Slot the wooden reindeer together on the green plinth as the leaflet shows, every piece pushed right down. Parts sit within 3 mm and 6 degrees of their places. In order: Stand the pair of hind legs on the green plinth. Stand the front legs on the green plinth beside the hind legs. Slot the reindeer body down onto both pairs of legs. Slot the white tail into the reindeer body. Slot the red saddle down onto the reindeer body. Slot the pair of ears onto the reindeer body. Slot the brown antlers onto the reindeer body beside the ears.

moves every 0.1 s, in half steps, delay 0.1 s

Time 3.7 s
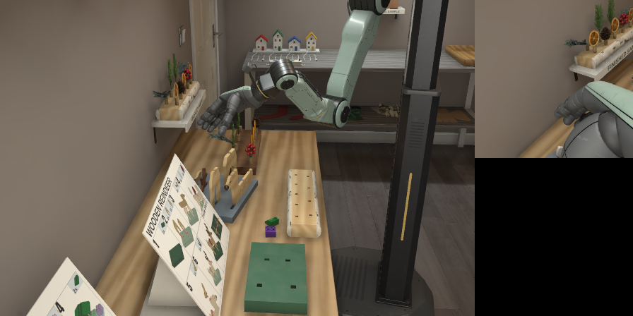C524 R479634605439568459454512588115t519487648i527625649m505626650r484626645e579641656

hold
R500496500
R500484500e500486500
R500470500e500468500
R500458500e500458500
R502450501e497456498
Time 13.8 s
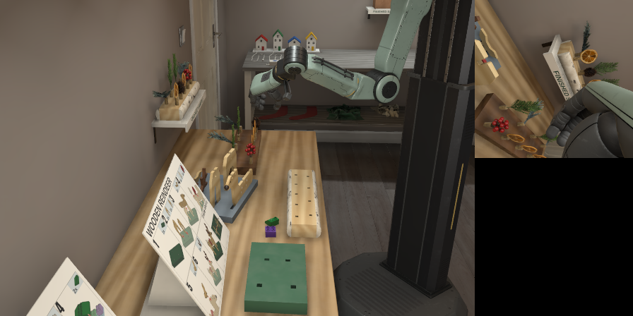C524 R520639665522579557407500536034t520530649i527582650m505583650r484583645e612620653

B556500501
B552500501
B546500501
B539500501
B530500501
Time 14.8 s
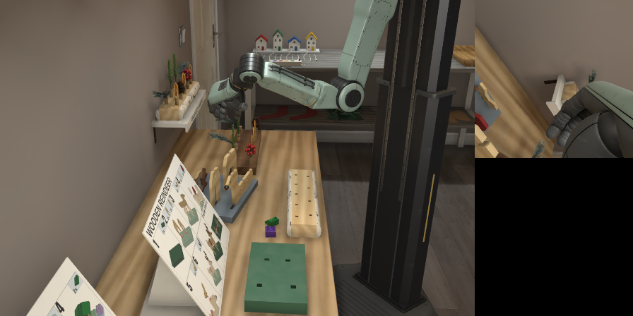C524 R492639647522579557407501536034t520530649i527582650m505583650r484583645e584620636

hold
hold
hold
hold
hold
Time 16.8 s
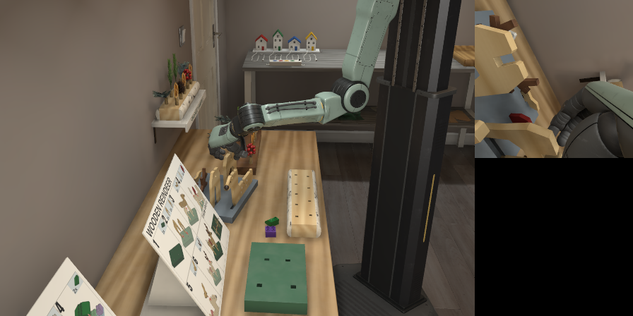C524 R490677648521579558406500534034t520530649i527582650m505583650r484583645e588621638

R503524508
R502512504
hold
R500500500
Rt500504500i500497500m500497500r500496500
Rt500505500i500495500m500495500r500495500
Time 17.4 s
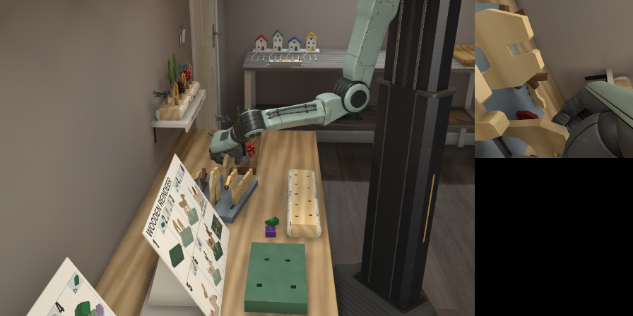C524 R491682649521579558406500533034t520530649i527582650m505583650r484583645e588621638

Rt500505500i500495500r500495500
Rt500504500i500495500m500495500r500495500
Rt500504500i500495500m500495500r500495500
Rt500504500i500495500m500495500r500495500
Rt500504500i500495500m500495500r500495500
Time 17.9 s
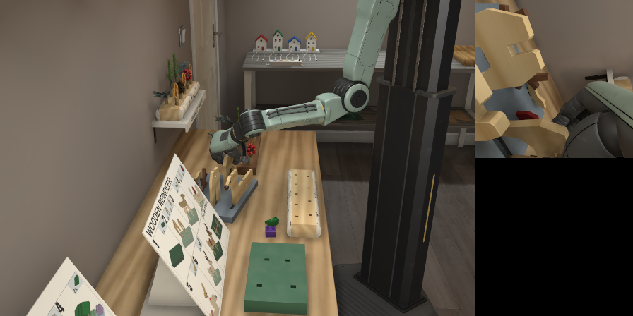C524 R490682649521579558406500533020t520536649i527575650m505576650r484575646e588621638

Rt500504500i500495500m500495500r500495500
Rt500504500i500495500m500495500r500495500
Rt500504500i500494500m500495500r500495500
Rt499500500i500499500m500495500r500495500
Rt500504499i500498499m500500499r500495500
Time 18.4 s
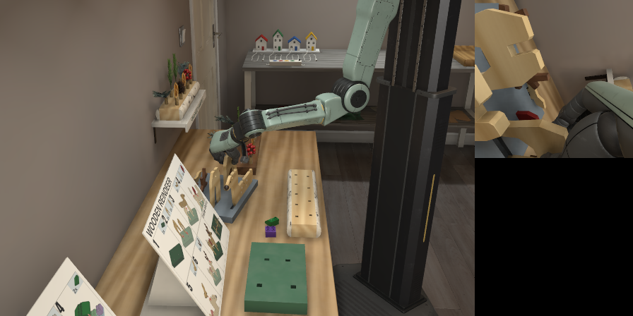C524 R490682649521579558406500533009t520540649i527569651m505569650r484568646e588621638

Rt500509497i500497498m500500499r500499499
Rt501514496i500495498m500500499r500498499
R500494500t501513496m500498499
R500480500i500494498m500497499r500498499
R500466500t501511497
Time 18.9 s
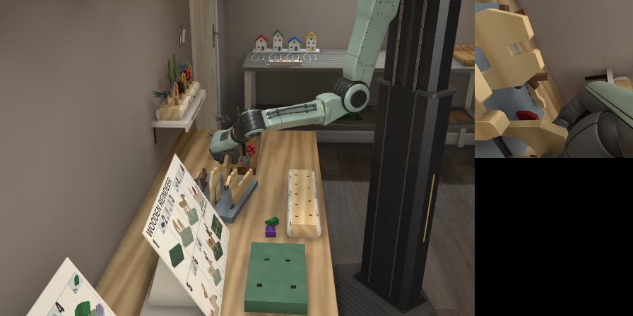C524 R491681649521579558406500533008t520541649i527568650m505568650r483567646e589621638

R500456500r501497499
R500462500r501498499
hold
hold
R500500500t500511497r499500500
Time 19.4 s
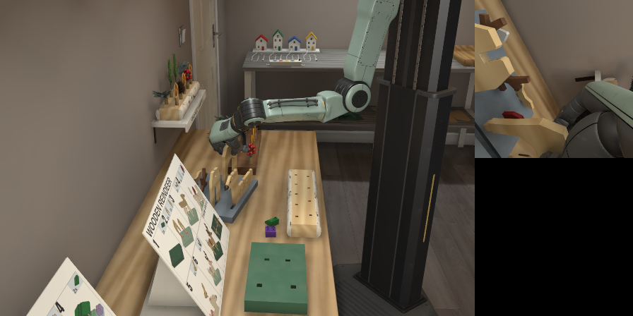C524 R491673649520579558406500533007t520541649i528568650m505567649r484566645e589622639

hold
R502480498500496500500
R502448496498488500500
R505422488496478500500
R512406477498470498500
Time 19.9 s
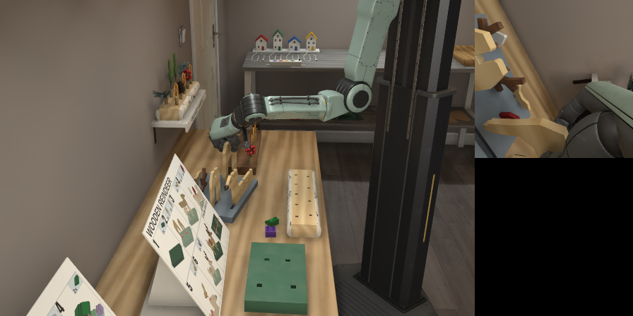C524 R490668649518579558404500529007t520541649i528568650m505568650r483566646e591622639

R517406460498466498500
R519416444498464498500r501498499
R522430430500462498500
R525444418502462498500
R528458409502464498500
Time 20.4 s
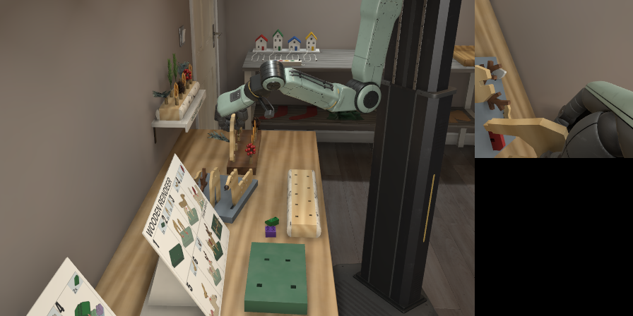C524 R495643634496580560400501493007t520541649i528568650m505568650r484566645e600623641

R530470401500464498500t499511497r500499500
R529480395500466498500
R527490395502468498500
R525496393502468498500
R525500391502470498500
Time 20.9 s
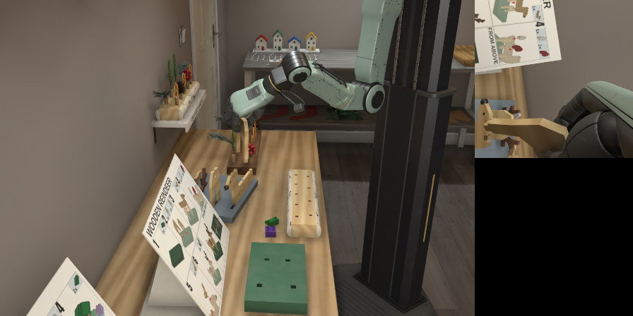C524 R502636606478579557408503461007t520541649i528568650m505568650r484566646e601623638

R527504391500470500500
R525508393500470500500
R525512393500472500500
R523514394500472500500
R523518394502472500500
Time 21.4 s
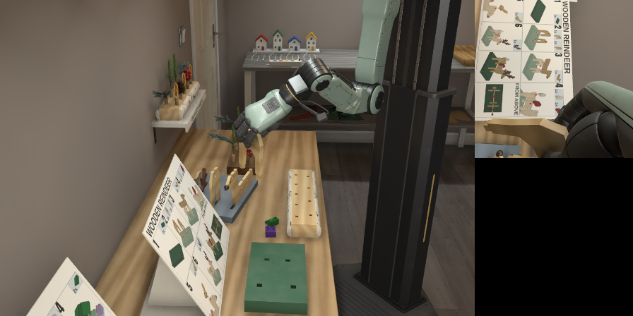C524 R508637580464578551421503439007t520541649i528568650m505568650r484566646e599623633

R521520394502472500500
R521522394500472500500
R521524394498472500500
R519528396498472500500
R517530398498472500500
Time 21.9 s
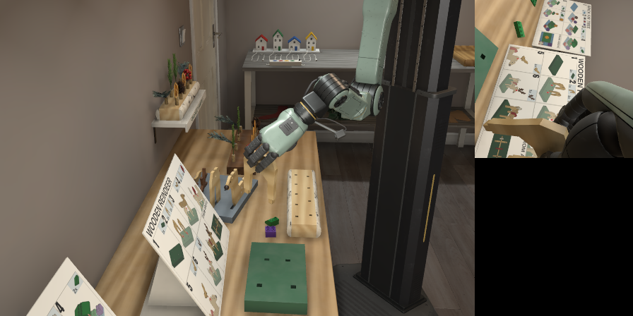C524 R513642550451577542439504421007t520541649i528568650m505568650r484566646e597621624

R517532398500472498500
R517536398500470498500
R516542400498470498500
R514550406496468498500
R513560413496466496500
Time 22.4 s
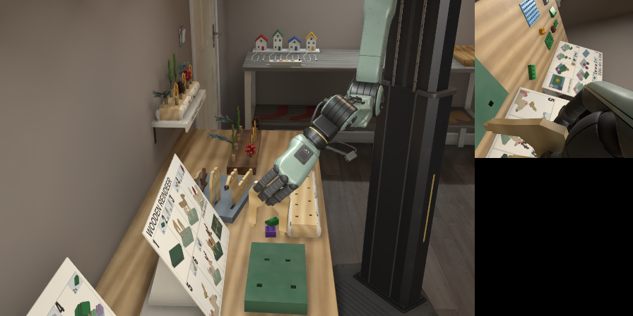C524 R517651522442576528462505407007t520541649i528568650m505568650r484566646e594617612

R511572423497464494500
R507572441497466494500
R503568468495472492500
R503552488495482492500
R500524498498492496500
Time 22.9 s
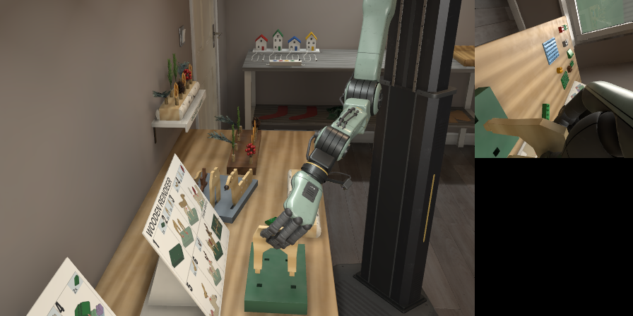C524 R520671503440580508493505400007t520541649i528568650m505568650r484566646e590614606

hold
hold
hold
R504512500498500502500
R506522501
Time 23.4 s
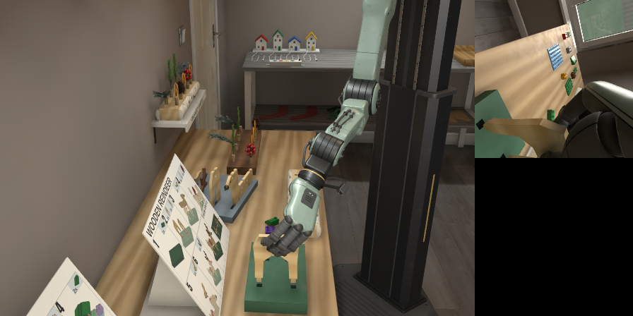C524 R520672503441580506495504400007t520541649i528568650m505568650r484566646e589614606

R506522501498500502500
R502516500
R500514502
R500514502
R500514500
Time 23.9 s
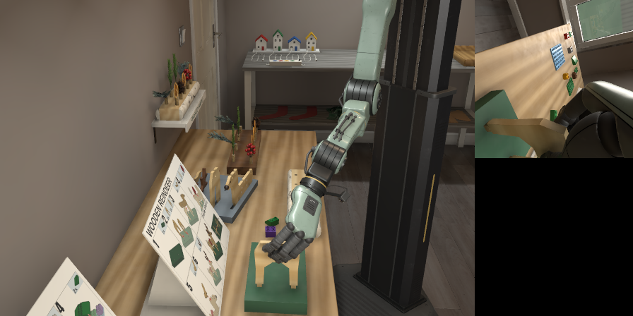C524 R521677503439579505495503400007t520541649i528568650m505568650r484566646e590614606

R500512500
hold
hold
R500504500
hold
Rt500508498i499495499
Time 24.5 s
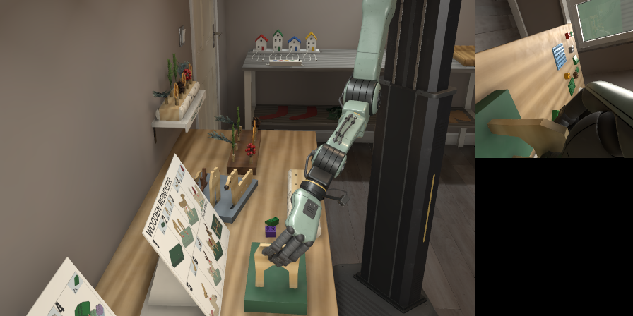C524 R520679503439579505495503400007t520541649i528568650m505568650r484566646e590614606

Rt500503500i500498500m500499500r500499500
Rt500499500i500501500m500501500r500501500
hold
Ri500501500m500501500r500502500
R500502500t500499500i500501500m500502500r500502500
Rt500497500i500503500m500503500r500503500
Rt500493499i500508499m500508500r500508500
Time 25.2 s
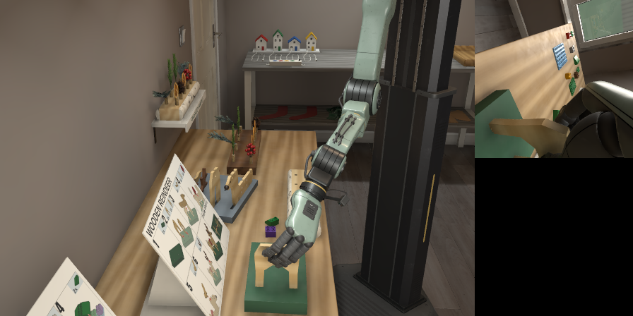C524 R521680503439579505495503400011t519539649i527570650m505569650r484568646e590614606

Rm500508500r500510500
Rt500497500
hold
hold
R500496500
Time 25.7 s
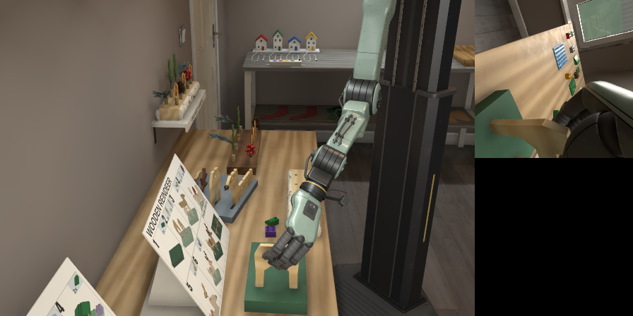C524 R521680503439579505495503400025t519533649i527578649m505578650r484579646e590614606

R508476499
R516454499
R520444498
R518444502502502500500
R505448514502510500500
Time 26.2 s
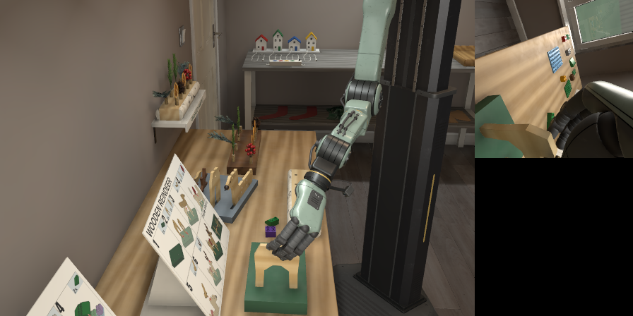C524 R523672502439579505495503400025t519534649i527578649m505578650r484579646e592615608

R492454527502520500500t500499500i500502501m500502500r500501500
R478460548502528500500
R465460565500534502500i500501500
R458462576500538502500
R457466580500538500500
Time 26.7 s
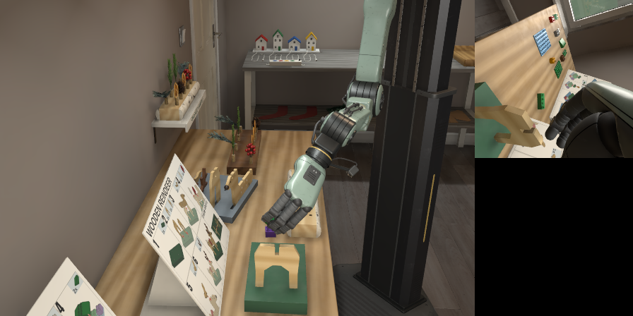C524 R520659513441579517476503403028t519533649i527580650m505580650r484580646e593616611

R455472582502538500500
R455476582502538500500
R455480582502538500500
R457482584502538502500
R455486586502538502500
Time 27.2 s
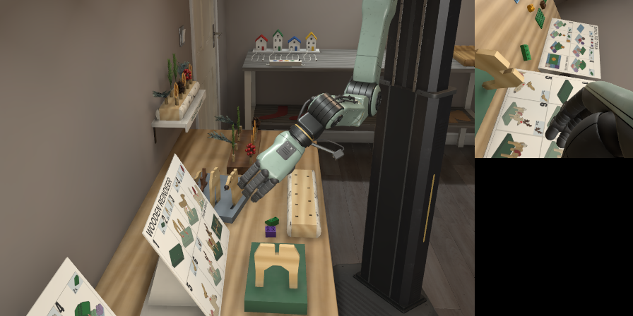C524 R508651539453580538440503420028t519533649i527579650m505580650r484580646e592618617

R455490586500538500500
R455494584500536500500
R455496584502536502500
R457498584502538502500
R459502584500538502500
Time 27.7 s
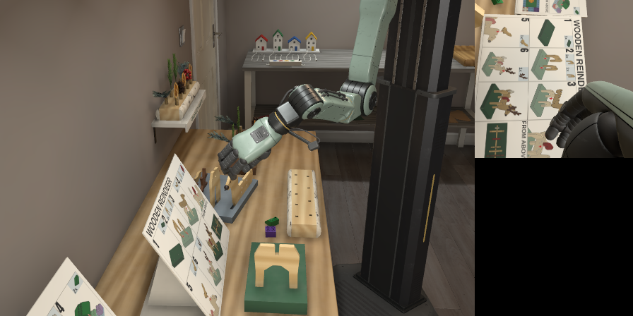C524 R497648561467580551418503442028t519533649i527579650m505580650r484580646e589618619

R459506582500536502500
R459510582502536502500
R461514582502538500500
R463516579502538500500
R464520575502536502500
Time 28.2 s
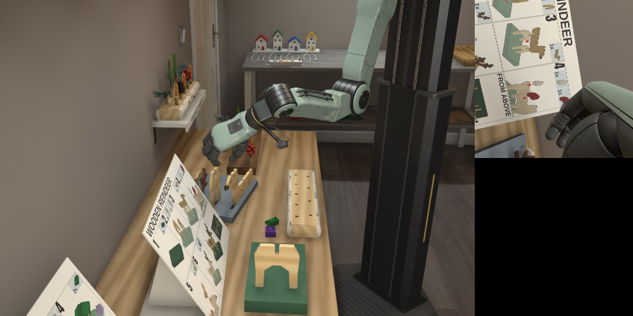C524 R487650584487580559403502475028t519533649i527579650m505580650r484580646e584617621

R466524573502536502500
R470528569500536502500
R473530565500536502500
R479536558502536502500
R482538550504534502500
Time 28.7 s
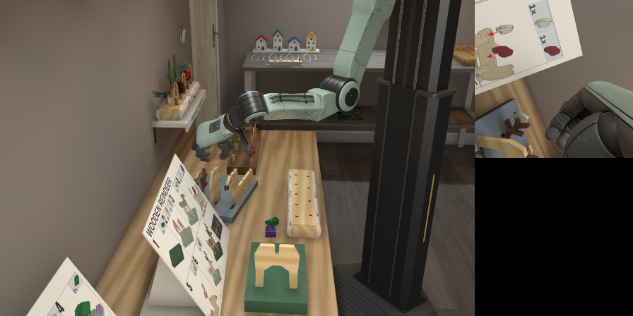C524 R479659606510579560401502514028t519533649i527579650m505580650r484580646e573614620

R489536535502528502500
R496530520502522502500
R499516510
R500504504500502500500
hold
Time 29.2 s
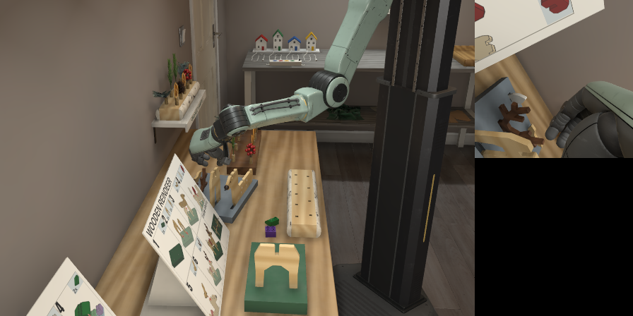C524 R477666613521578559406500533028t519533649i527579650m505580650r484580646e567611619

hold
R503526508
R505550516498500502500
R508552517
R507544515
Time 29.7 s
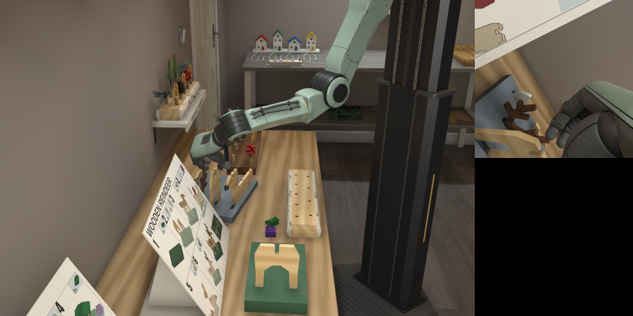C524 R478671615521579558406500534028t519533649i527579650m505580650r484580646e568611620

R505534512
R503526508
R500514504
hold
R500500500
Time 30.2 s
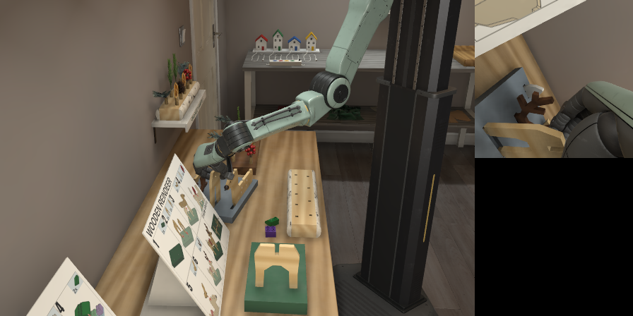C524 R479680617521579558406500534028t519533649i527579650m505580650r484580646e569612621

Rt500505500i500497500m500497500r500496500
Rt500506500i500496500m500495500r500494500
Rt500506500i500496500r500494500
Rt500505500i500496500m500495500r500494500
Rt500505500i500496500m500495500r500494500
Rt500505500i500496500m500495500r500494500
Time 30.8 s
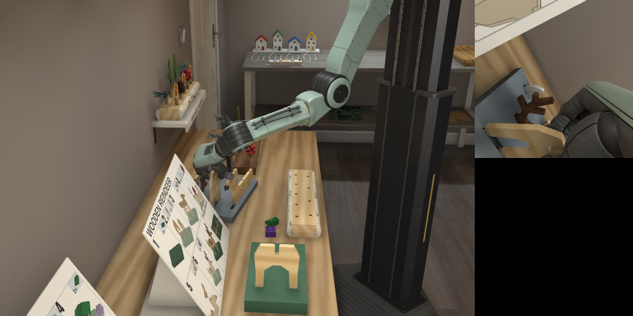C524 R479680617520579558406500534015t519540649i527574650m505574650r484572646e569612621

Rt500505500i500496500m500495500r500494500
Rt500505500i500496500m500495500r500494500
Rt500501500i500495500m500499500r500495499
Ri500495500
Rt500506498i500499499m500498499r500500499
